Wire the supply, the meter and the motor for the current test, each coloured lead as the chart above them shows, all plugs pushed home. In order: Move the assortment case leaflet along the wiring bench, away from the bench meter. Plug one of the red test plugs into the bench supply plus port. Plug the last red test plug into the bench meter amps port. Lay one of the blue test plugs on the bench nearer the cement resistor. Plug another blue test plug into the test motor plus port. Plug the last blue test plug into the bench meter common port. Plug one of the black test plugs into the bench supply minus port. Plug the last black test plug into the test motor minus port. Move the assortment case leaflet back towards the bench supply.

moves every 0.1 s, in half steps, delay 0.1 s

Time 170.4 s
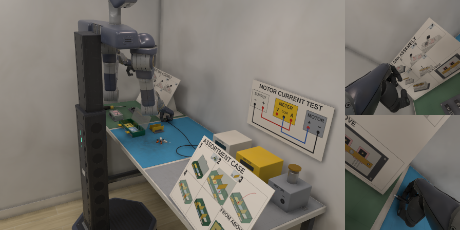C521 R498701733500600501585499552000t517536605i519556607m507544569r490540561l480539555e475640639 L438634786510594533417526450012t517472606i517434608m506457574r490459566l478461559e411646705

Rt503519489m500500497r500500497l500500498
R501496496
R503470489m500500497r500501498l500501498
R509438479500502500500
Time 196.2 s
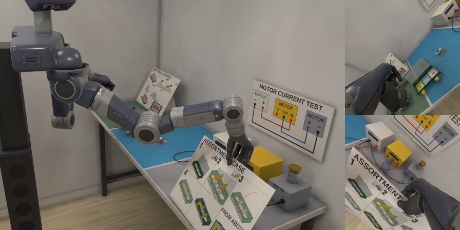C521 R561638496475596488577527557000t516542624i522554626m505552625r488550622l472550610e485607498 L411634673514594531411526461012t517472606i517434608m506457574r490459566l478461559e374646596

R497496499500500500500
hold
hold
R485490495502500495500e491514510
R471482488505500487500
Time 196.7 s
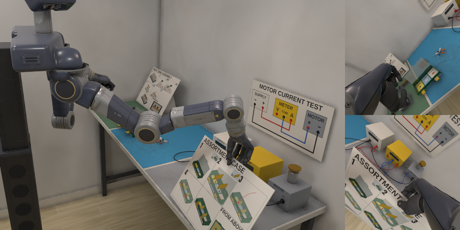C521 R561637496475596489577527558000t516542624i522554626m505552625r488550622l472550609e484608499 L411634673514594531411526461012t517472606i517434608m506457574r490459566l478461559e374646596

R460476482506500483500
R453472480508500482500
R448472478510500481500
R448472478510500481500
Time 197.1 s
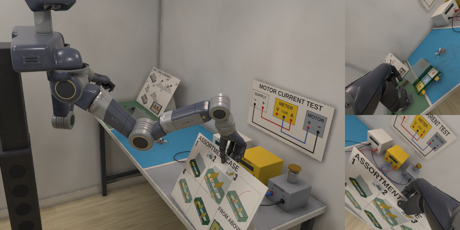C521 R552632492488599494580513559000t516542624i522554626m505552625r488550622l472550609e477619500 L411634673514594531411526461012t517472606i517434608m506457574r490459566l478461559e374646596

R452468478508500482500
R460462482507500486500
R477456490505500491500
R490454496m499492496r500495497
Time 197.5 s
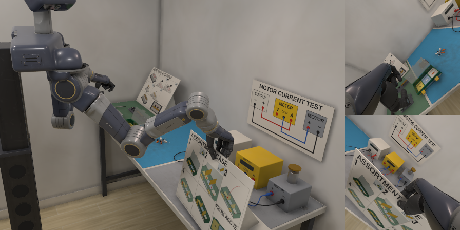C521 R543625488501600500581499559000t517542624i522554626m505552624r488548621l473549609e474622499 L411634673514594531411526461012t517472606i517434608m506457574r490459566l478461559e374646597

R496460500
R497470499
R497484499
hold
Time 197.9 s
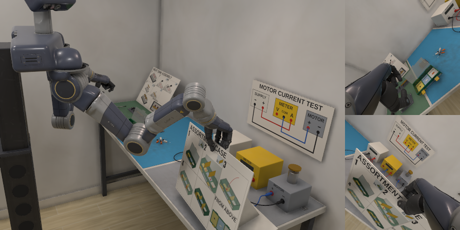C521 R543618488502600501581498559000t516542624i521555626m503551624r487548621l473549609e477619499 L411634673514594531411526461012t517472606i517434608m506457574r490459566l478461559e374646597

Rt503534481i498476488m501493497
hold
R496496506
R488496533
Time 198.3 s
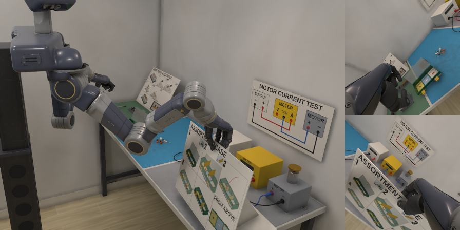C521 R543618488501600501581498559000t516542624i520555626m504551625r487548621l473549609e477619499 L411634673514594531411526461012t517472606i517434608m506457574r490459566l478461559e374646596

R478496567t502534481i499475487m501493496
R471496594
R465498609
R463498615
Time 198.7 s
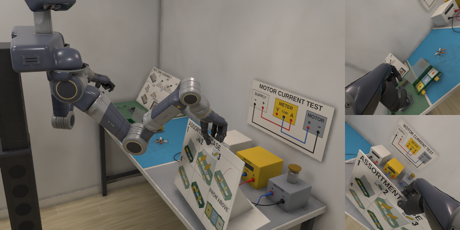C521 R538618504502600501581498559000t516542624i521555626m504551624r487548621l473549609e471624508 L411634673514594531411526461012t517472606i517434608m506457574r490459566l478461559e374646596

R463496617e464516554
R464496614500502500500e465512551
R464498612e466512544
R466498607e470508538
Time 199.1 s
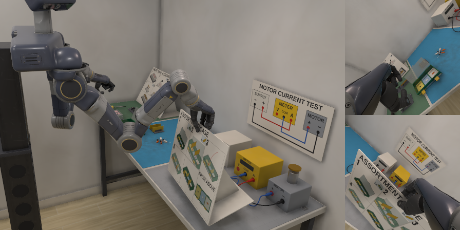C521 R531618530502600500581498558000t516542624i521555626m504551624r487548621l473549609e463627519 L411634673514594531411526461012t517472606i517434608m506457574r490459566l478461559e374646596

R469498599e473504535
R474496580
R480498558
R490498528
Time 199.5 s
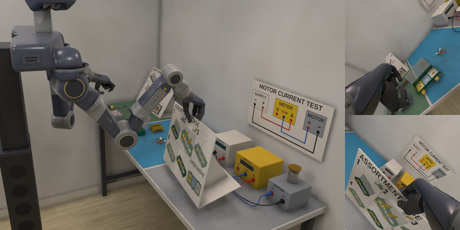C521 R525618551501600500581499558000t516542624i521555626m504551624r487548621l473549609e458628525 L411634673514594531411526461012t517472606i517434608m506457574r490459566l478461559e374645596

hold
hold
hold
Rt501533481m501494497
